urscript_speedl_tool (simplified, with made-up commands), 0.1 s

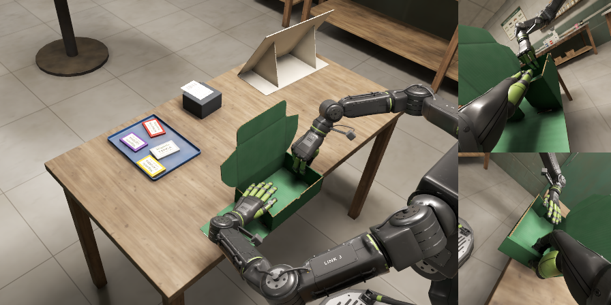R 307 1065 1051, -1 100 1, -73 0 -68, 3, tips 16 39 123, 23 57 124, 5 57 124, -10 43 56, -22 42 51. L 156 1114 881, 39 85 36, -42 51 -75, 28, tips 50 -106 74, 27 -144 97, 4 -153 102, -17 -144 97, -40 -125 83. Base. Camera 1921, 3 69 72, 100 -5 0

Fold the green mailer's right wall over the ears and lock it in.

right: speedl(in_tool([0.000, 0.000, 0.000, 0.00, 0.00, 0.00]), a=5)
right: rq_move(255)
right: set_thumb([0.000, 0.000, 0.000])
right: set_index([0.000, 0.000, 0.000])
right: set_middle([0.000, 0.000, 0.000])
right: set_ring([0.000, 0.000, 0.000])
right: set_little([0.000, 0.000, 0.000])
left: speedl(in_tool([0.000, 0.000, 0.000, 0.00, 0.00, 0.00]), a=5)
left: rq_move(176)
left: set_thumb([0.000, 0.000, 0.000])
left: set_index([0.000, 0.000, 0.000])
left: set_middle([0.000, 0.000, 0.000])
left: set_ring([0.000, 0.000, 0.000])
left: set_little([0.000, 0.000, 0.000])
set_base([0.000, 0.000, 0.00])
